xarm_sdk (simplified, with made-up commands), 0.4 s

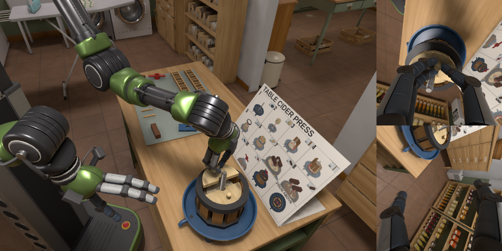R 458 -171 295, 76 10 -64, 63 9 77, 126, tips 0 -75 146, 12 74 147, -12 74 147. L 617 60 201, -3 -4 -100, 59 80 -5, 3, tips 0 10 145, 12 -11 146, -12 -8 146. Base. Camera 639 -407 773, -18 72 -67, 97 25 1
right.set_servo_cartesian([458.2, -170.7, 294.7, 129.7, -0.1, 97.7])
right.set_gripper_position(850)
right.move_thumb(0.0, -74.9, 145.6)
right.move_index(11.5, 73.7, 146.7)
right.move_middle(-11.5, 73.7, 146.7)
left.set_servo_cartesian([617.1, 59.9, 200.9, -177.2, 0.0, 143.7])
left.set_gripper_position(20)
left.move_thumb(0.0, 10.2, 144.9)
left.move_index(11.5, -11.3, 146.3)
left.move_middle(-11.5, -8.3, 146.4)
base.move(0.0, 0.0, 0.0)

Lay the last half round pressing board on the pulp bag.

right.move_thumb(0.0, -74.8, 145.6)
right.move_index(11.5, 73.6, 146.8)
right.move_middle(-11.5, 73.6, 146.8)
left.set_servo_cartesian([618.5, 58.2, 196.1, -175.9, 1.4, 144.7])
left.set_gripper_position(0)
left.move_thumb(0.0, 6.1, 143.9)
left.move_index(11.5, -5.4, 144.3)
left.move_middle(-11.5, -4.3, 145.3)
base.move(-0.1, 0.1, 0.0)
